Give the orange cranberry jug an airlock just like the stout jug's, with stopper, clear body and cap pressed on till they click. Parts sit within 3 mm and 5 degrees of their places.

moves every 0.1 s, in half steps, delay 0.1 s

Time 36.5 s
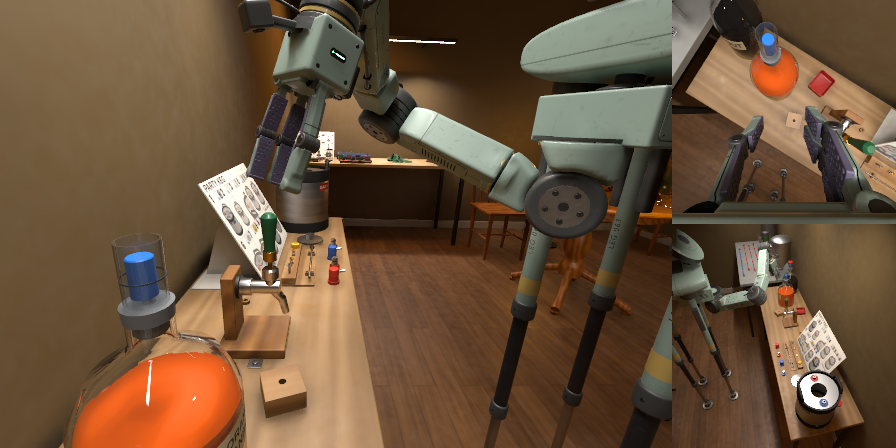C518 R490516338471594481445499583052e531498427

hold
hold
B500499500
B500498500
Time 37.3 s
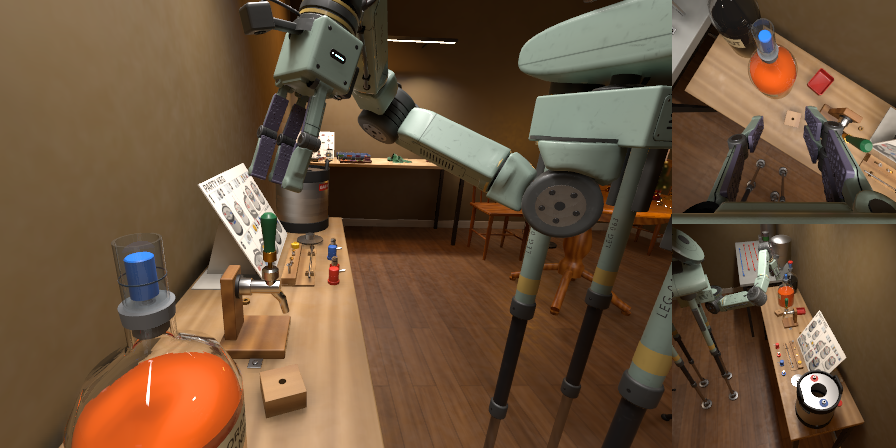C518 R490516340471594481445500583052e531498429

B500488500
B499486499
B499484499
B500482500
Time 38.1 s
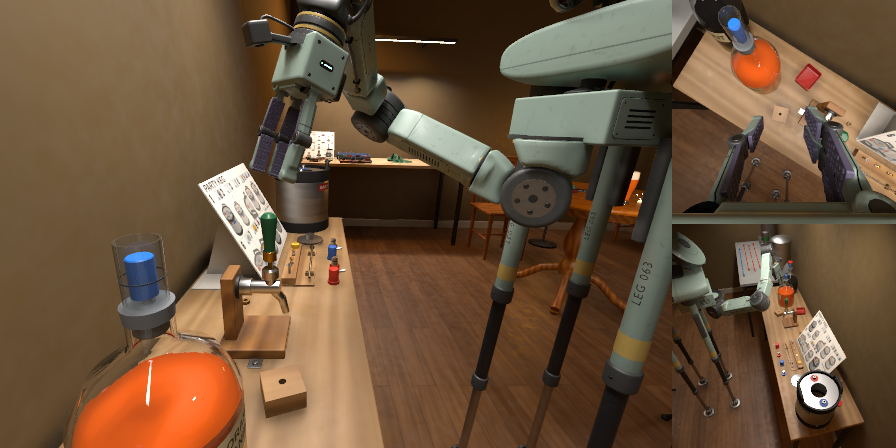C518 R486516354471594481445500583052e528498442

B499473499
B499472500
B499469500
B500468500
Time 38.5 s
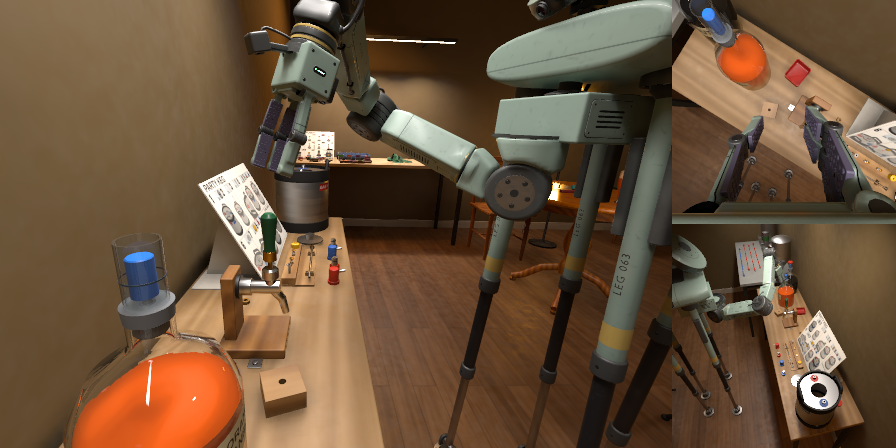C518 R484516366471594481445500583052e526498453

B500467499
B500465499
B499464499
B499463499
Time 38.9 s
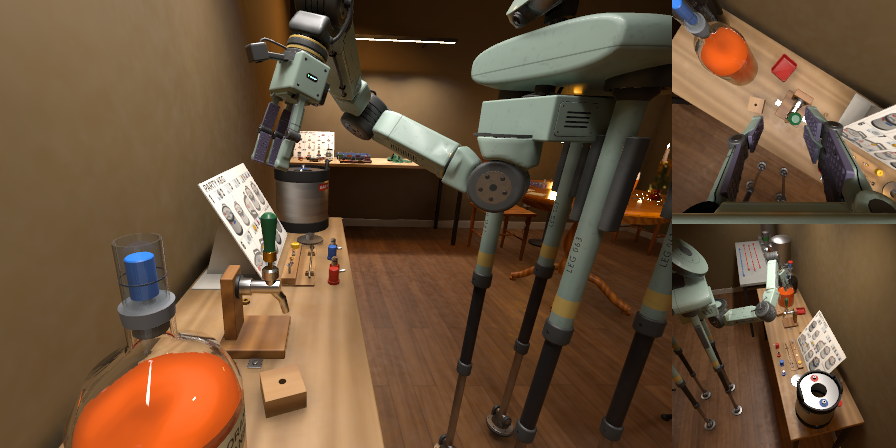C518 R480516380471594482445500584052e522498468

B499462499
B500460499
B500459500
B500458500
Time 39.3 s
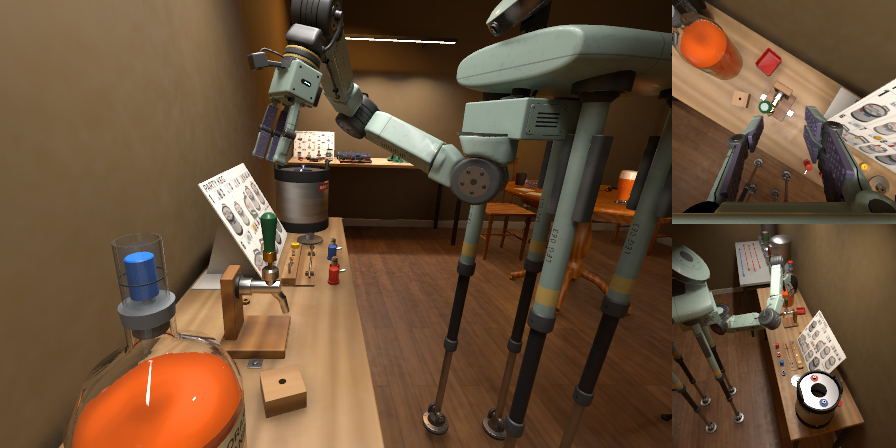C518 R477516397471594482445500584052e519498484

B499457499
B499456499
B499456499
B499455499
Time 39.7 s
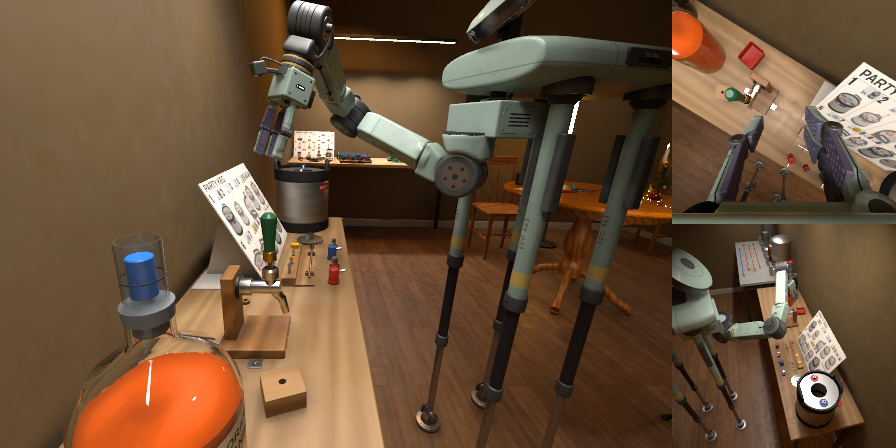C518 R473516416471594482446500584052e515498502

B499455499
B500454499
B500454499
B499453499
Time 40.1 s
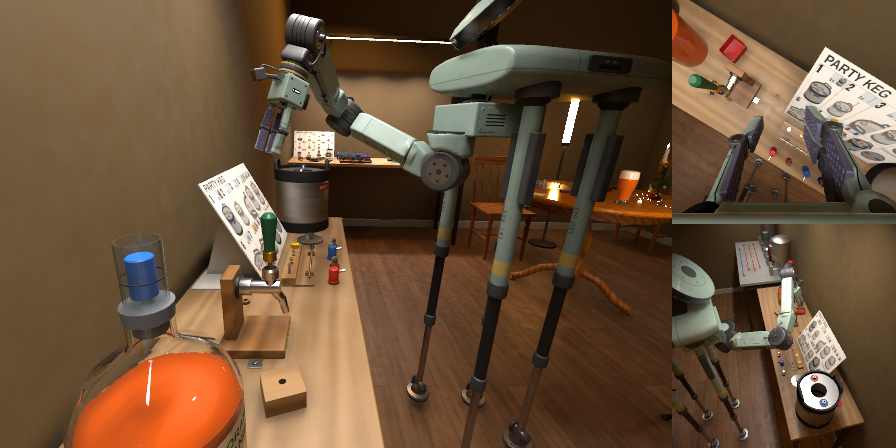C518 R468516435471594482446500584052e511498522

B499454499
B499454499
B500453499
B500452499
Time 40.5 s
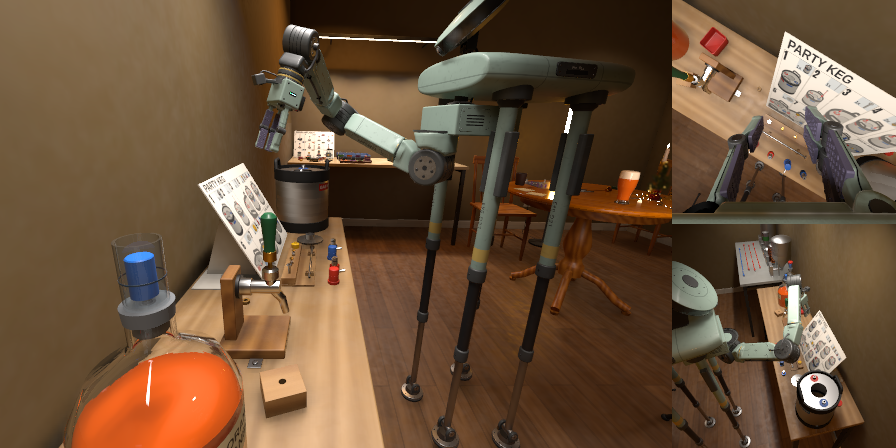C518 R464516455471594482446500584052e507498542

B499453499
B499453499
B499454499
B499454499
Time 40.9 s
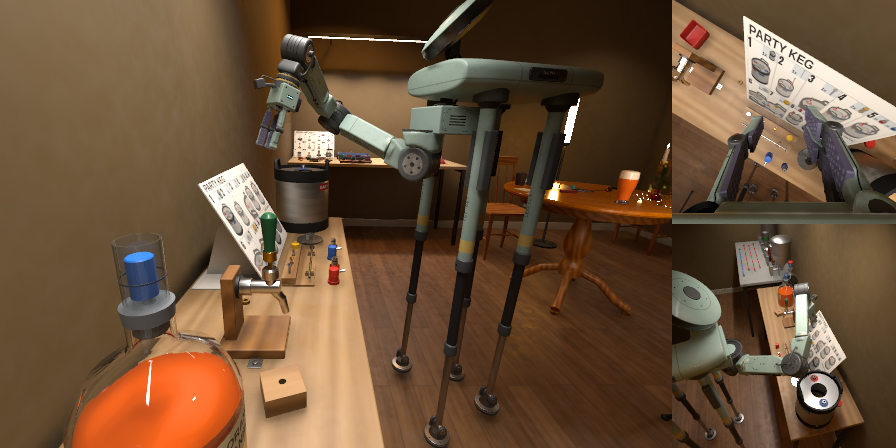C518 R460516476471594482446500584052e503498562

B499454500
B500454500
B500456499
B499457499
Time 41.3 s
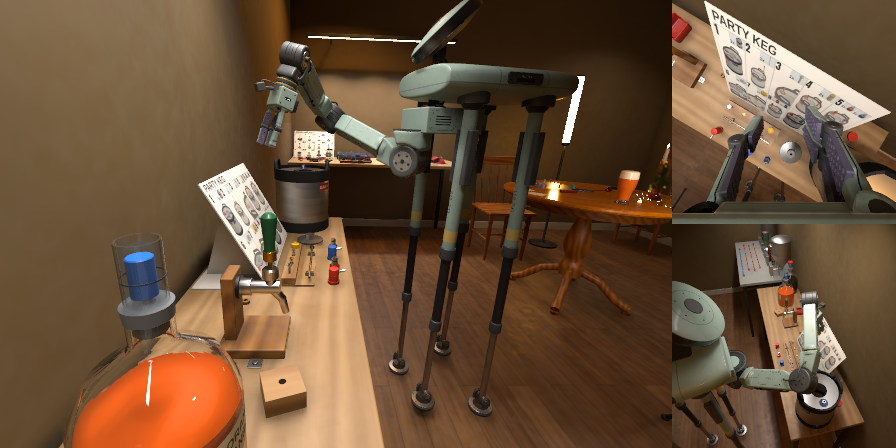C518 R455516496471594482446500584052e499498582

B499458499
B499457499
B500459499
B500461499
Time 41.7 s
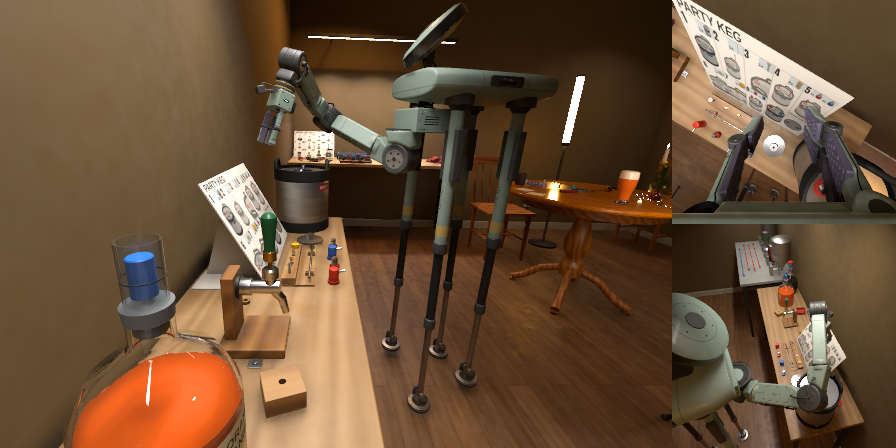C518 R452516514471594482447500585052e495498600

B500461499
B499462499
B499464500
B499465500
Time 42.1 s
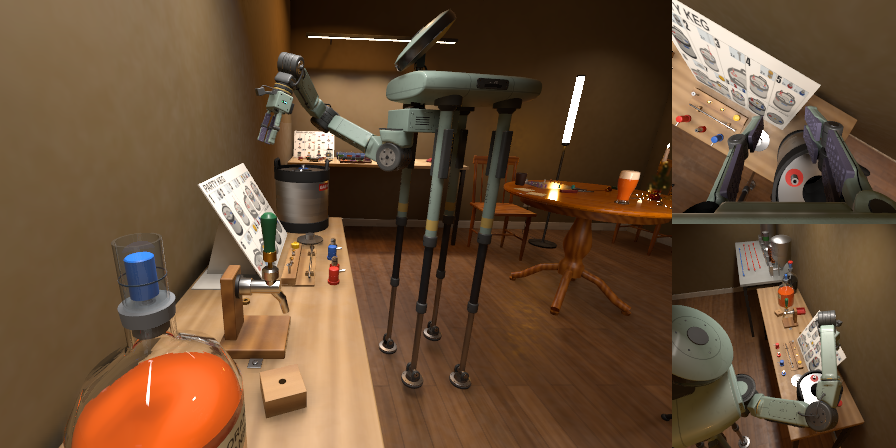C518 R448516531471594482447500585052e492498617

B500466499
B500467499
B500469499
B499471500
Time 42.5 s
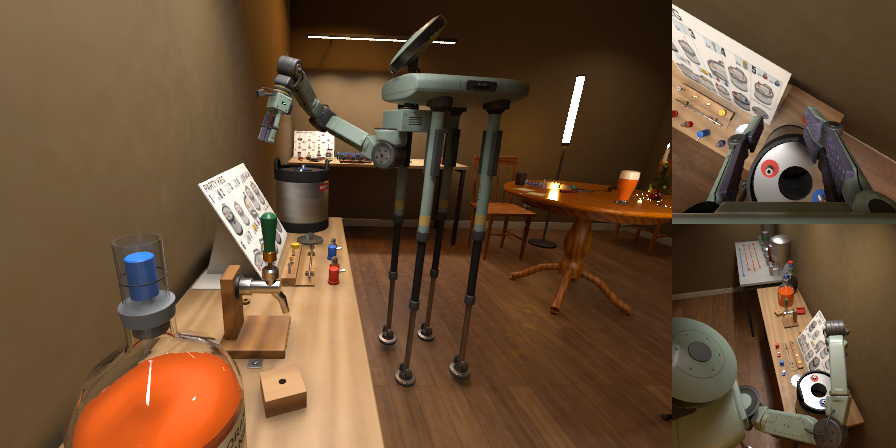C518 R445516546471594482447500585052e489498632

B499473500
B499474500
B500476499
B500478499
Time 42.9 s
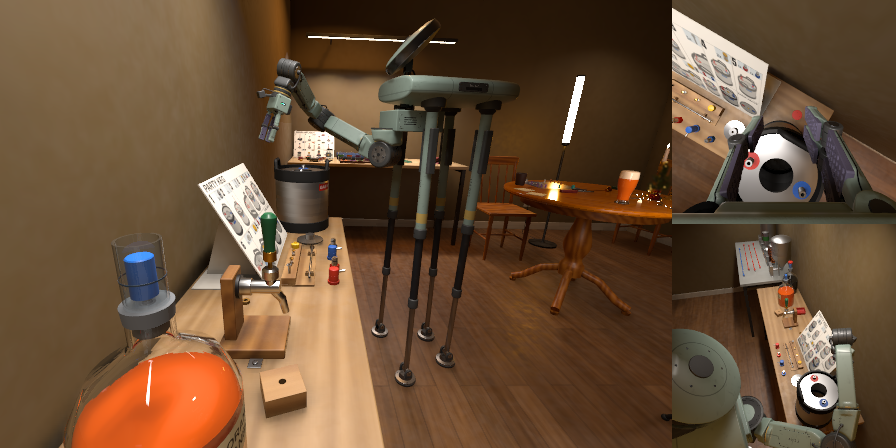C518 R443516557471594482447500585052e487498644

B500480499
B500481500
B500483500
B500485500
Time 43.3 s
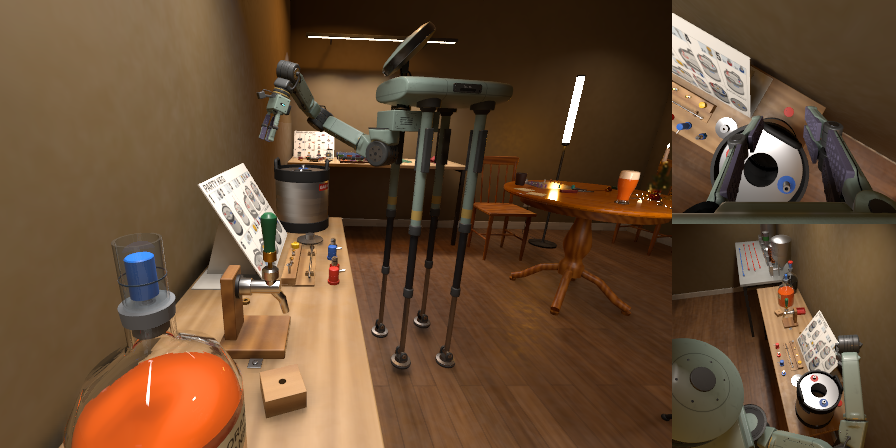C518 R441516566471594482447500585052e485498653

B500488500
B500489500
B499491500
B499493499
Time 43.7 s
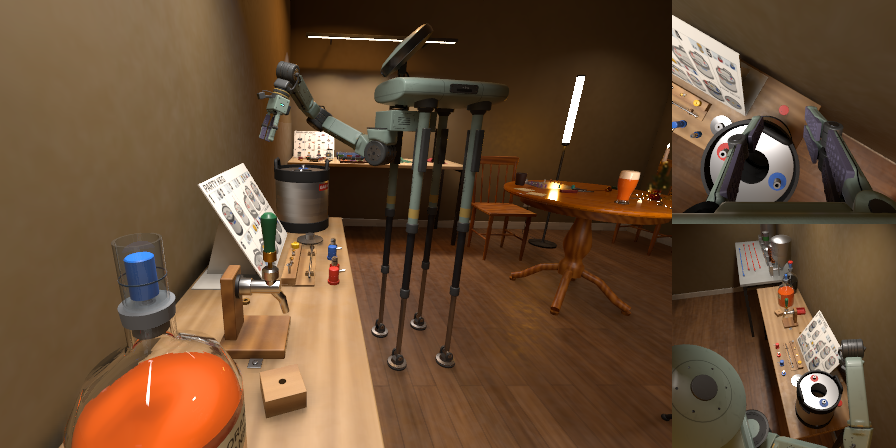C518 R440516571471594482447500585052e484498658

B500495499
hold
hold
hold
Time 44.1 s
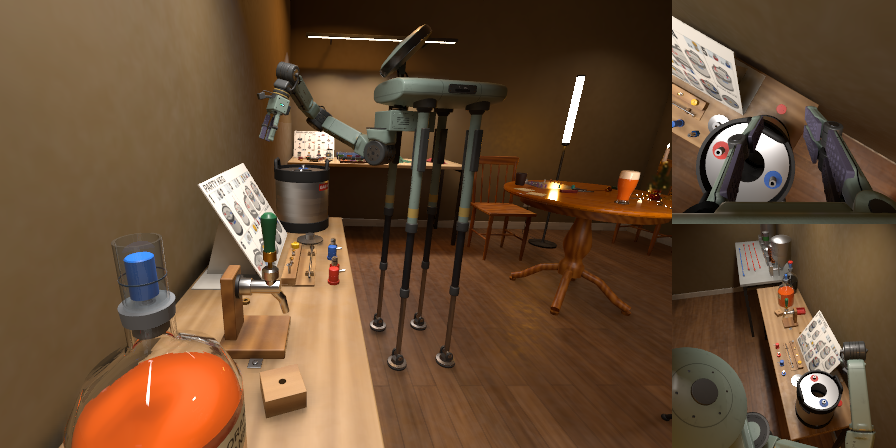C518 R440516573471594482447500585052e484498661

hold
hold
R490520494504494495500
R481540485508486489500
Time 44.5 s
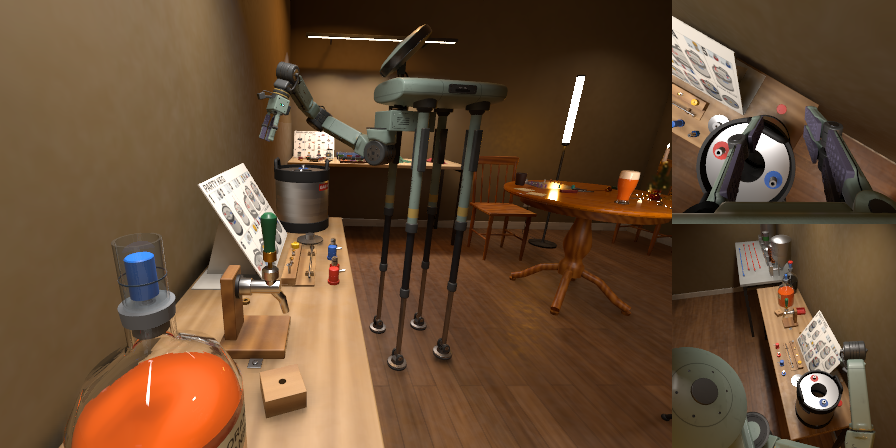C518 R440517573471594482447500585052e484498661

R470560477512480485500
R465572475513478482500
R467580474513474482500
R471584479514472484500
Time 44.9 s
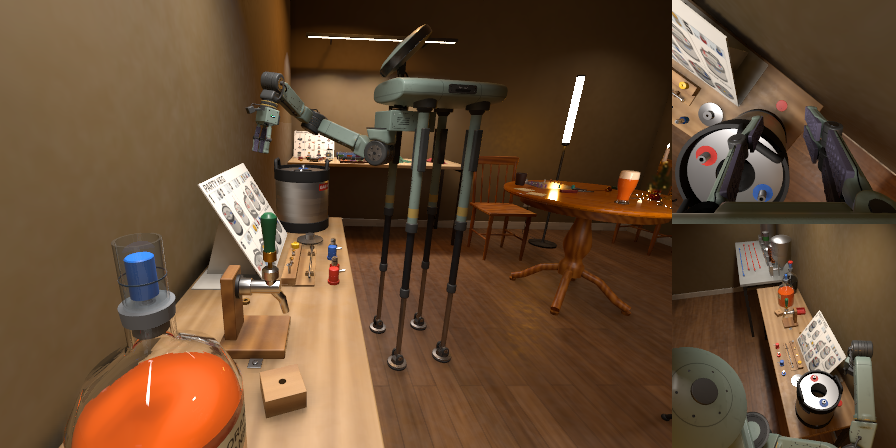C518 R433530568485598488435500576052e478503653

R478582487512472489500
R482582491510472493500e483528480
R487588496510472493500e491516487
R490590498510472493500
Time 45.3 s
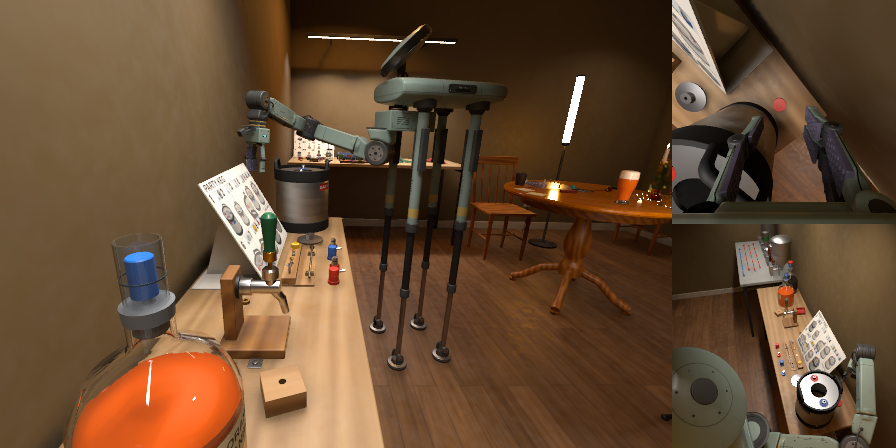C518 R429548565496600495420500560052e472510646

R496588500508480494500
R498584501508492494500
R504582503509502495500
R508578503509510495500
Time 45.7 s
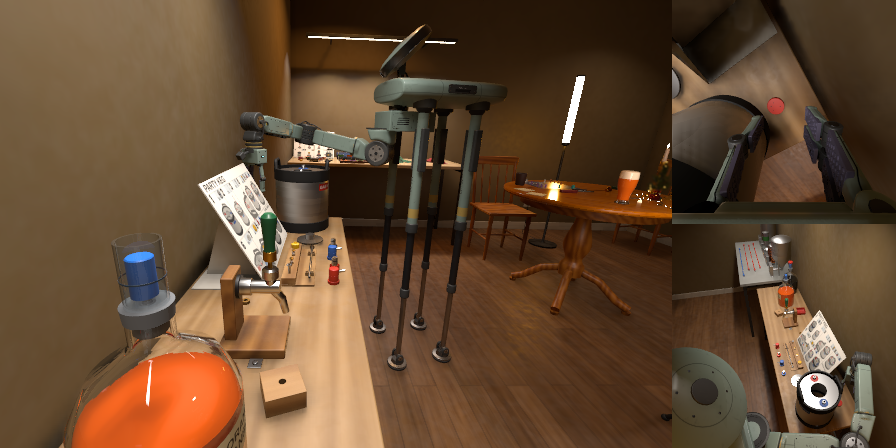C518 R428567565502600501414501550052e470516643

R512576505509518495500
R513574504508522494500
R511564503506522495500
R510554502505518497500
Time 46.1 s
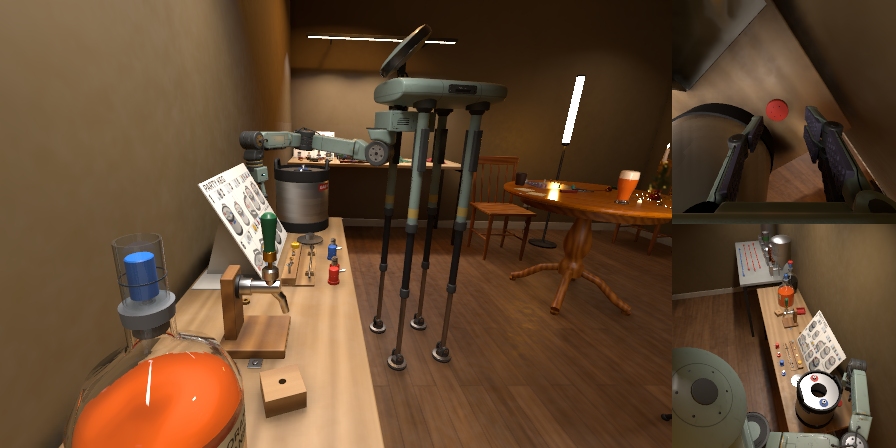C518 R430584566507600507421501562052e468523642

R505530502504510498500
R503508501
hold
hold
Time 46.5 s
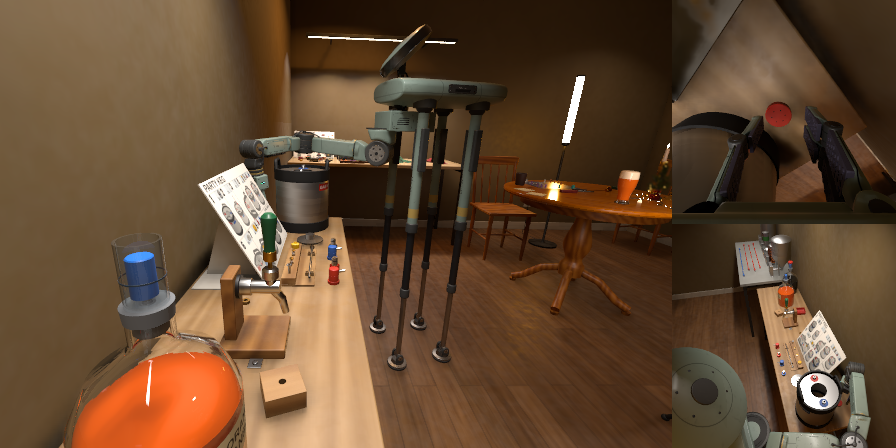C518 R431589566508599509425500567052e468526641

hold
Re502476499
Re504446495
Re507428487
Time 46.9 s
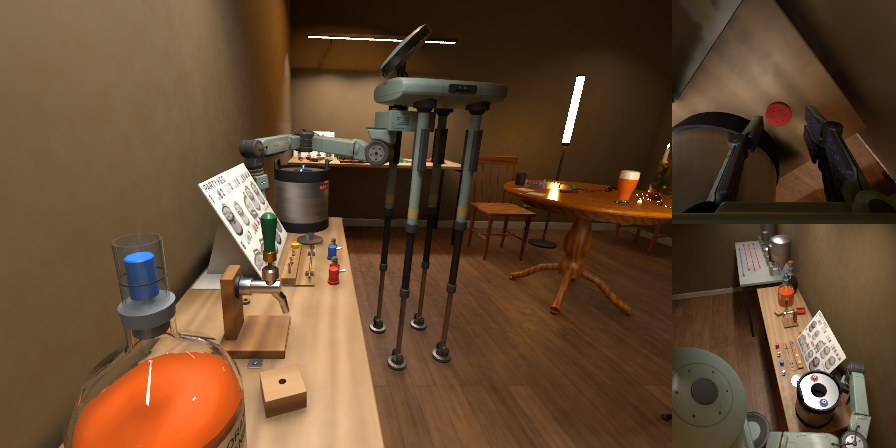C518 R431589566508599509425500566052e468524641

R500500500e509428482
Re511436481
Re511438478
Re511446478
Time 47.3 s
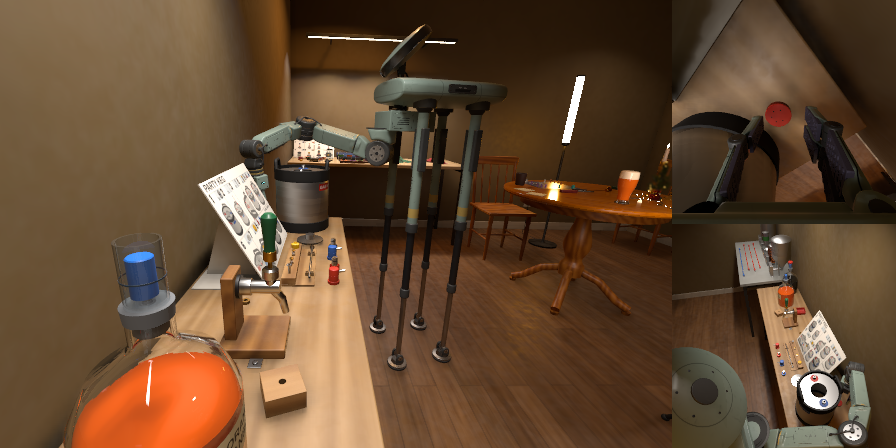C518 R431589566508599509425500566052e470509638

hold
hold
hold
R504512500502506499500
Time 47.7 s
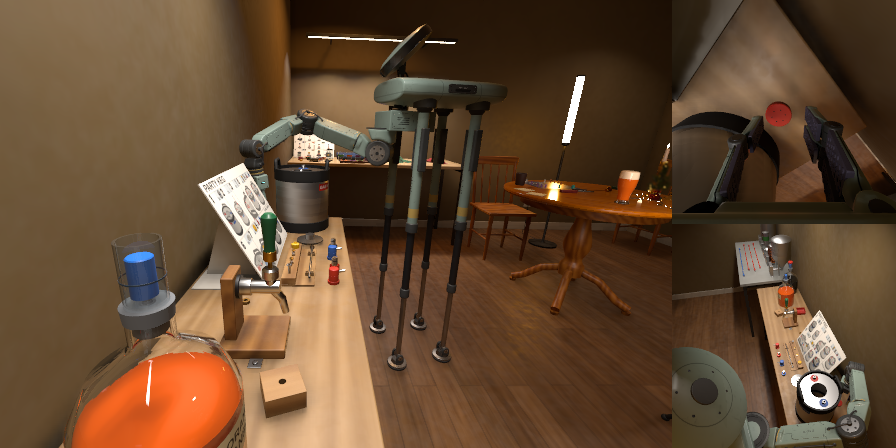C518 R431589566508599509425500566052e471502635

R510522502503514496500
R512528501504518495500
R510526502504516495500
R510530502503512496500
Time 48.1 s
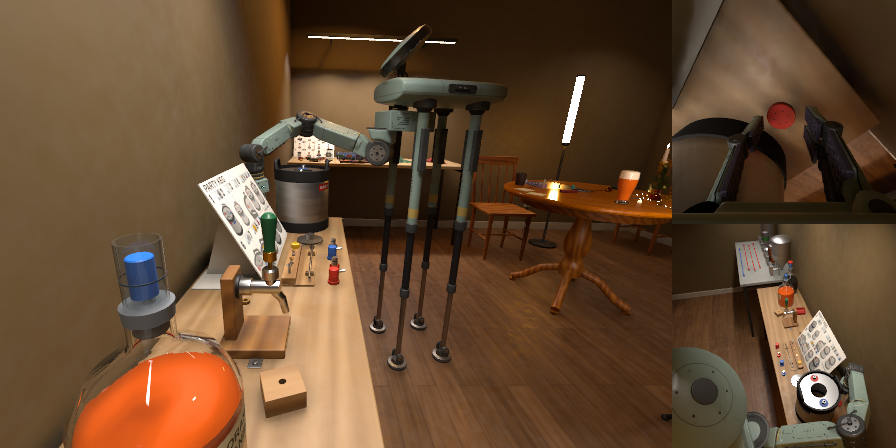C518 R433594566511599510432500573052e470504634

R507532501502508499500
R504522500
R502508499
R500502500500500500500
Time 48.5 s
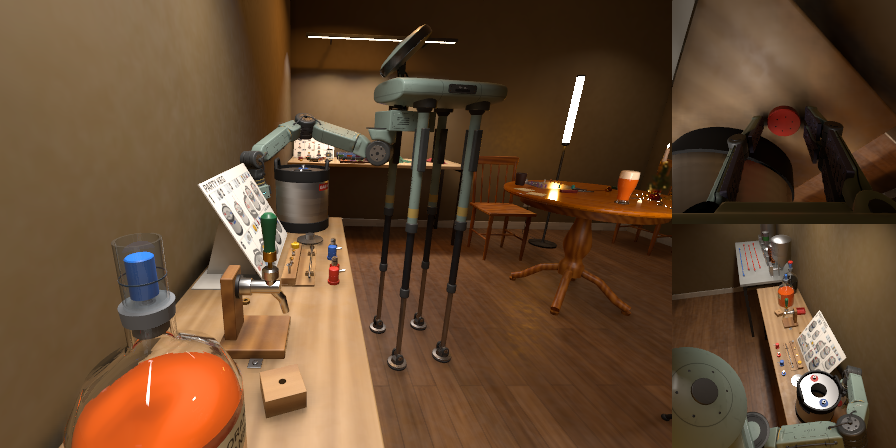C518 R434599567513599511436500577052e469507633

hold
hold
hold
R500500500500500500481
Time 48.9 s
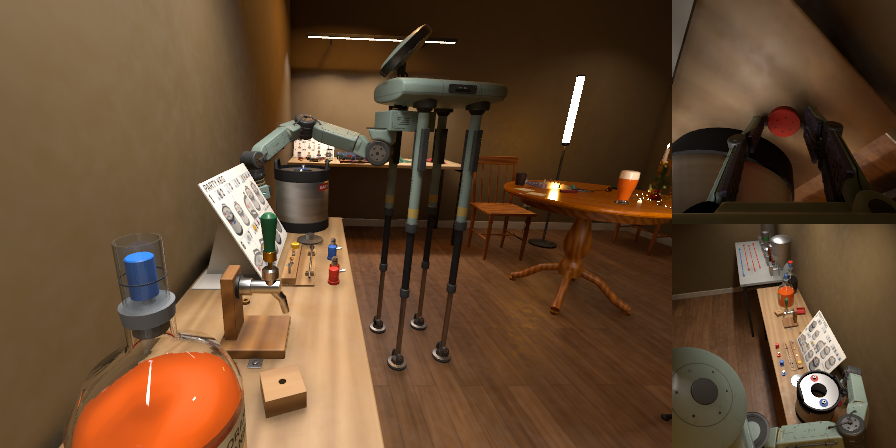C518 R434599567513599511436500577052e469507633

hold
hold
hold
hold
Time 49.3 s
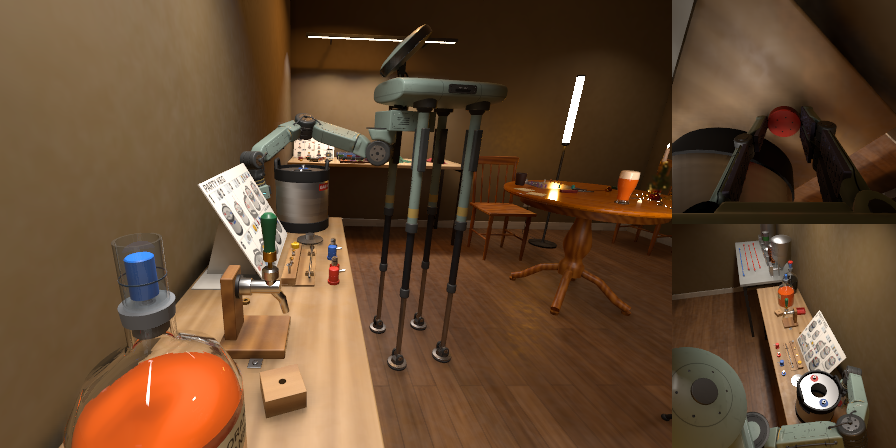C518 R434599567513599511436500577042e469507633

hold
hold
hold
R496488500500496500500
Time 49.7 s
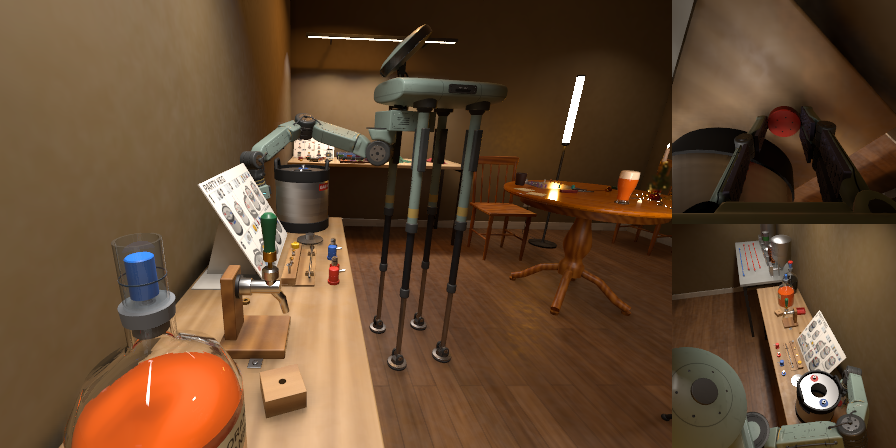C518 R434599567513599511436500577041e469507633

R488466499498490501500
R482446496496484505500
R481434494492482506500e509484518
R482424491489480510500e511490530
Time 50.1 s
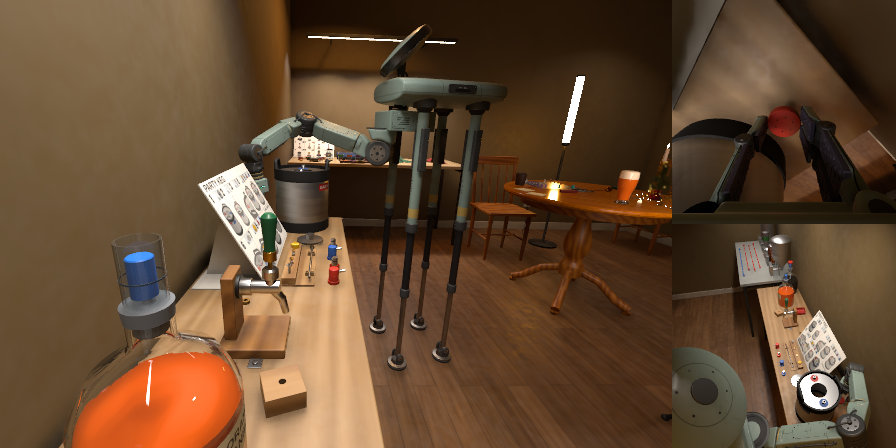C518 R432591566510599510429500571041e470504634

R484414490486482512500e511500539
R486404487484484513500e512496537
R489402488486488512500e510500533
R494402492488498511500e511494526
